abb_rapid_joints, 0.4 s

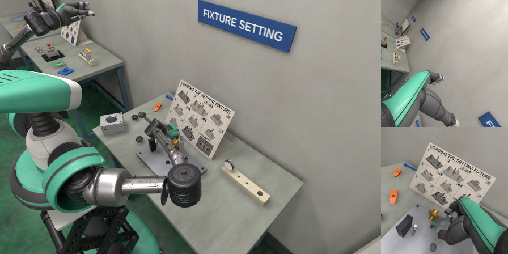R joints 99 50 -105 127 49 -60 91, 443 -53 173, 1 25 -97, 100 6 3, 14, tips 15 27 124, 16 68 125, 6 43 74, -10 41 66, -21 39 59. L joints 32 109 30 127 67 -80 144, 382 335 693, 96 -25 -10, -25 -97 -4, 96, tips 15 12 123, 21 -106 124, 4 -106 125, -13 -107 122, -28 -104 102. Torso joints 328. Base. Camera 8 -691 963, 50 53 -68, 73 -68 0
T_ROB_R: MoveAbsJ [98.9,50.5,-104.6,127.0,48.7,-59.9,91.2], vmax, fine, tool0;
T_ROB_R: g_MoveTo 14.1;
T_ROB_R: Set_thumb [15.3,26.5,123.8];
T_ROB_R: Set_index [15.8,67.7,124.8];
T_ROB_R: Set_middle [6.2,43.4,74.0];
T_ROB_R: Set_ring [-9.7,40.7,65.5];
T_ROB_R: Set_little [-21.4,39.2,58.9];
T_ROB_L: MoveAbsJ [32.3,109.0,30.0,126.8,67.2,-79.8,143.5], vmax, fine, tool0;
T_ROB_L: g_MoveTo 96.0;
T_ROB_L: Set_thumb [15.0,12.0,123.1];
T_ROB_L: Set_index [21.1,-105.7,124.2];
T_ROB_L: Set_middle [4.0,-106.2,125.3];
T_ROB_L: Set_ring [-12.6,-106.9,121.5];
T_ROB_L: Set_little [-28.1,-104.4,102.2];
Set_torso [327.8];
Set_base [0.0,0.0,0.0];

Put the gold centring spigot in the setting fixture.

T_ROB_R: MoveAbsJ [100.6,48.4,-105.9,122.1,55.3,-52.8,70.0], vmax, fine, tool0;
T_ROB_R: g_MoveTo 17.9;
T_ROB_R: Set_thumb [15.3,23.5,124.8];
T_ROB_R: Set_index [15.0,70.0,125.0];
T_ROB_R: Set_middle [6.2,43.5,74.8];
T_ROB_R: Set_ring [-9.7,40.7,66.2];
T_ROB_R: Set_little [-21.4,39.0,59.9];
Set_base [0.0,0.2,0.0];
